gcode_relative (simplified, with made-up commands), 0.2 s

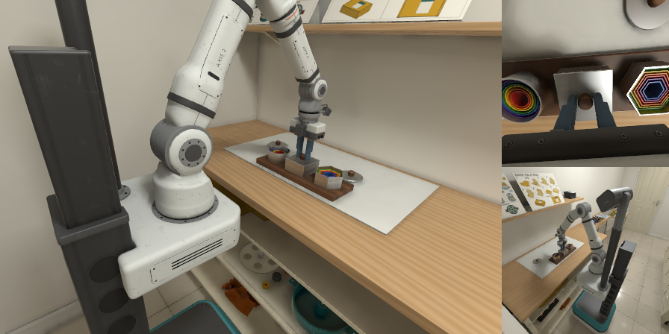R 503 -12 87, 0 0 -100, 2 -100 0, 25. Base. Camera -187 -531 433, 59 68 -43, 77 -64 4

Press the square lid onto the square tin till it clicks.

G91 G1 X0.6 Y0.3 Z2.7 A0.0 B-0.1 C0.0 S35.4
